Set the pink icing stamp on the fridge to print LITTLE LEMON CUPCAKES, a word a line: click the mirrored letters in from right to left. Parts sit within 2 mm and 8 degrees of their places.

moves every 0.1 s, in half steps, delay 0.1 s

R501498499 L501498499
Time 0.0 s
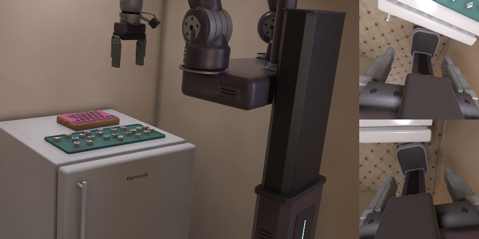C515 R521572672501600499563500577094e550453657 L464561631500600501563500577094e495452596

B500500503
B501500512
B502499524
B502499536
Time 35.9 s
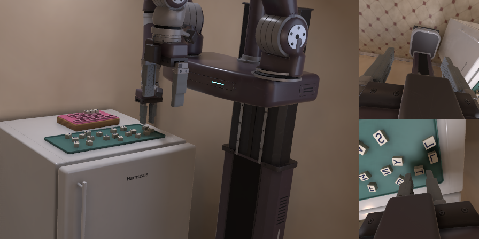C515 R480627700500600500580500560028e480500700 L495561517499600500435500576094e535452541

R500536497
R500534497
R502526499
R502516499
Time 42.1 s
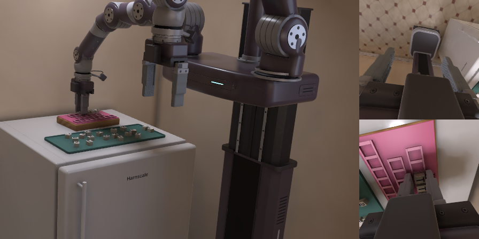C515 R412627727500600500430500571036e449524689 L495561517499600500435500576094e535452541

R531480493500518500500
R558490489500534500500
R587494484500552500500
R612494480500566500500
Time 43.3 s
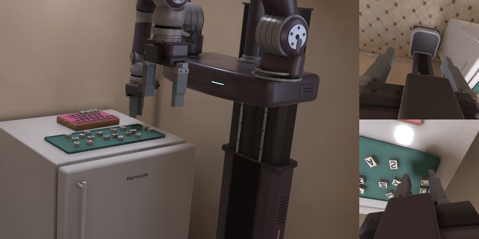C515 R473626716499600500552500585036e478500700 L495561517499600500435500576094e535452541

R541506493500524500500
R520504497499512498500
hold
hold
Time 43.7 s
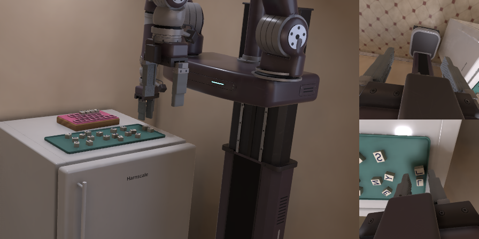C515 R477627715500600500559500581036e482501702 L495561517499600500435500576094e535452541

hold
hold
R502512499
R500526500
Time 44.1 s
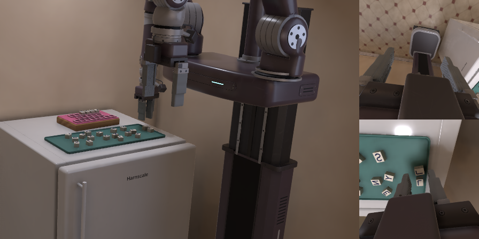C515 R477627715500600500559500581036e482502702 L495561517499600500435500576094e535452541

R500536500
R499534498
R500526497
R502516499503500500500
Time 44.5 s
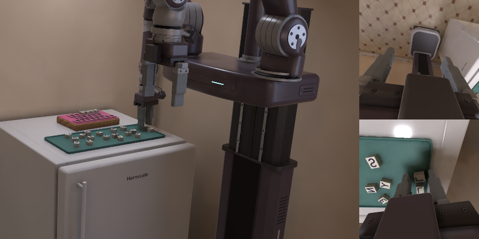C515 R477635715500600499559500581036e481508703 L495561517499600500435500576094e535452541

hold
hold
hold
hold
R502500499500500500464
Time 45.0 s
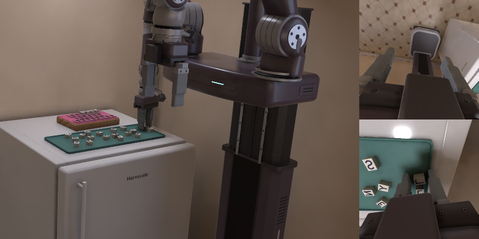C515 R477636715500600500559500581036e481509703 L495561517499600500435500576094e535452541

hold
R502498499
hold
R500486497
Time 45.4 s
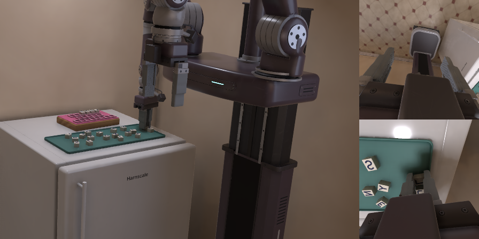C515 R477636715500600500559500581020e481509703 L495561517499600500435500576094e535452541

R500466497
R494452499500494500500
R480450501500488500500
R456458502500474500500
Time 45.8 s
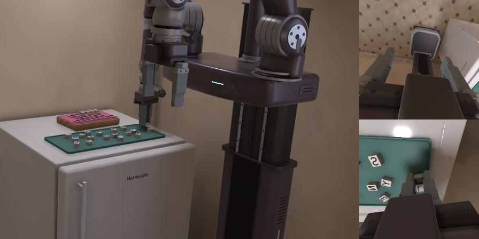C515 R475628715500600501556500583020e480502701 L495561517499600500435500576094e535452541

R424468507500456500500
R396480511500440500500
R376490512500430500500
R366494512500422500500
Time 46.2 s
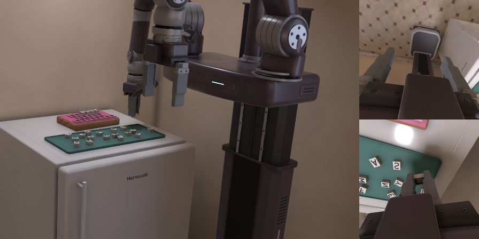C515 R459623717500600501526499597020e468500696 L495561517499600500435500576094e535452541

R365496513498420501500
R365498513498420501500
R363500515500420503500
R373502511501426502500
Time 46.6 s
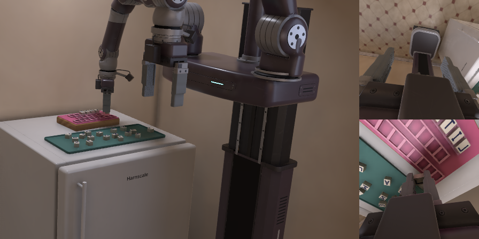C515 R430623720501600499469501595020e454509690 L495561517499600500435500576094e535452541

R392504512501436502500
R421504510500452503500
R448502506500468503500
R474500503502484503500
